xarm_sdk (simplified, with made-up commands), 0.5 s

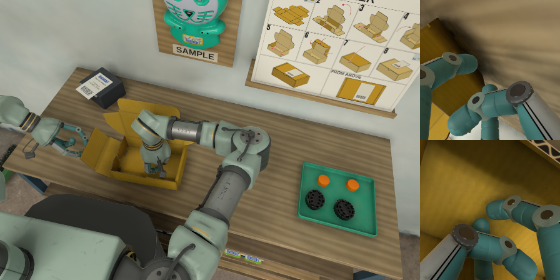R 433 -52 11, 1 0 -100, -3 100 0, 19, tips 0 31 96, 9 0 141, -13 -3 140. L 424 213 46, 2 -71 -70, -1 70 -72, 33, tips 0 -27 99, 20 -11 146, -20 -11 146. Base. Camera 13 -274 884, 54 7 -84, 19 -98 4
right.set_servo_cartesian([433.1, -52.0, 11.3, 179.9, 0.4, -178.3])
right.set_gripper_position(116)
right.move_thumb(0.0, 30.6, 95.6)
right.move_index(8.7, -0.4, 140.5)
right.move_middle(-13.4, -2.8, 140.4)
left.set_servo_cartesian([424.5, 212.8, 45.7, -134.4, 0.3, -179.1])
left.set_gripper_position(196)
left.move_thumb(0.0, -27.4, 99.0)
left.move_index(19.8, -11.4, 146.3)
left.move_middle(-19.8, -11.4, 146.3)
base.move(0.0, 0.0, 0.0)

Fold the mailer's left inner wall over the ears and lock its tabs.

right.set_servo_cartesian([431.0, -51.5, 5.5, 180.0, -0.1, -178.3])
right.set_gripper_position(144)
right.move_index(12.2, 3.9, 143.9)
right.move_middle(-15.2, 2.9, 143.5)
left.set_servo_cartesian([425.8, 137.5, 64.6, -125.0, 0.2, -179.0])
left.set_gripper_position(199)
left.move_thumb(0.0, -28.6, 102.3)
left.move_index(19.7, -11.2, 146.3)
left.move_middle(-19.8, -11.2, 146.3)
